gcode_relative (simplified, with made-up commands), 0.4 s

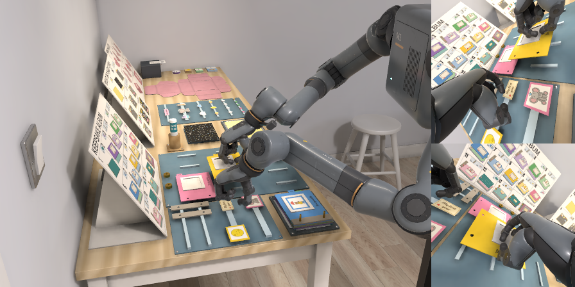R 554 -115 54, 3 1 -100, 100 7 3, 0, tips 17 36 109, 25 54 110, 6 45 64, -14 43 56. L 548 83 36, -1 1 -100, -90 43 2, 12, tips 17 -27 108, 26 -66 109, 6 -44 75, -13 -40 66. Base. Camera 515 1028 649, 7 -90 -42, -100 -6 -3

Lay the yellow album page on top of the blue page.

T1 G91 G1 X-58.9 Y44.0 Z-0.3 A0.3 B-0.7 C0.3 S0.0
T2 G91 G1 X89.6 Y13.0 Z-0.9 A0.3 B-0.1 C-25.2 S12.1
